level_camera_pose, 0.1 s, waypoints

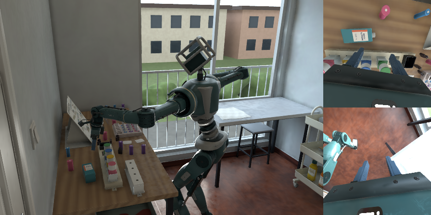R 391 680 2185, 0 100 0, 19 0 98, 50. L -381 689 1377, -19 98 6, -16 -9 98, 74. Base. Camera 853, 0 32 95, 100 -1 0
R598670796500600500519500598050 L405672594481598506484491598074 B500500500

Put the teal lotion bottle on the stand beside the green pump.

L404677585485598510432482571074
